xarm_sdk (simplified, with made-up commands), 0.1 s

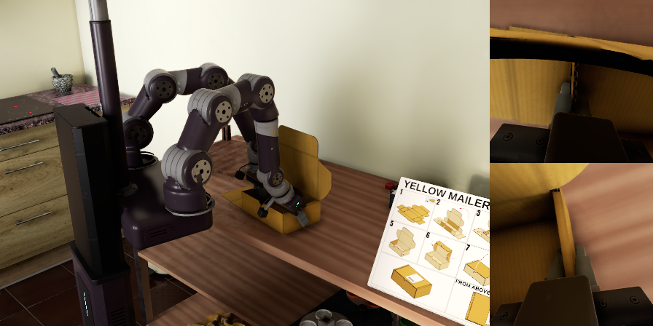R 479 -110 28, 54 3 -84, 6 -100 0, 16. L 462 108 16, 5 0 -100, 1 -100 0, 7. Base. Camera -476 -1386 845, 47 80 -36, 85 -52 -3
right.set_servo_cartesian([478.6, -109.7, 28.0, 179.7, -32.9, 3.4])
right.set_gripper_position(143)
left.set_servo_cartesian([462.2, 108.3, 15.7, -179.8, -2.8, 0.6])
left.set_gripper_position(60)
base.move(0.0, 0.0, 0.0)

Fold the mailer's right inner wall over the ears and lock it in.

right.set_servo_cartesian([479.5, -110.2, 17.5, 179.4, -33.6, 3.1])
right.set_gripper_position(53)
left.set_servo_cartesian([462.4, 108.0, 14.0, -179.8, -2.8, 0.6])
left.set_gripper_position(51)
base.move(0.0, 0.1, 0.0)
